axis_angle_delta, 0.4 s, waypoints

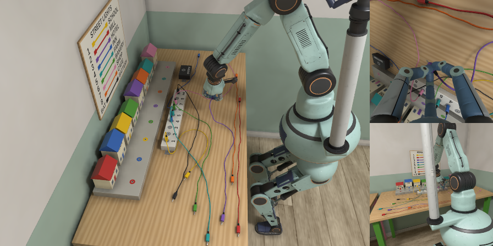R 369 -64 870, 2 -39 -92, 24 90 -37, 2, tips 0 -4 143, 10 3 146, -12 3 146. Base. Camera 329 1078 1790, 11 -71 -69, -99 -13 -2

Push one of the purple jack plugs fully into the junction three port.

position: 5.3 9.8 2.6; rotation: 0.92 -0.26 -0.30 29.4; gripper: 0.0; thumb: 0.0 0.7 -0.4; index: -1.7 -0.7 -1.0; middle: 1.8 -0.6 -1.0
